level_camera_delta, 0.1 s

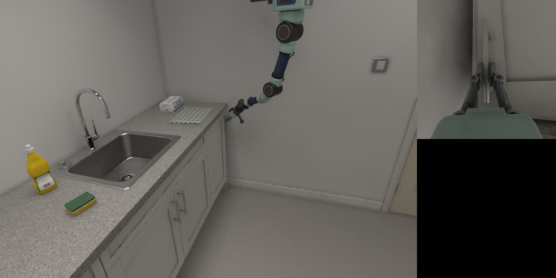R 99 757 1856, -56 72 42, -61 0 -80, 11. Base. Camera 1531, -3 44 90, 100 7 0

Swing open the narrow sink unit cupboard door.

R534500476499505499489 B500500500
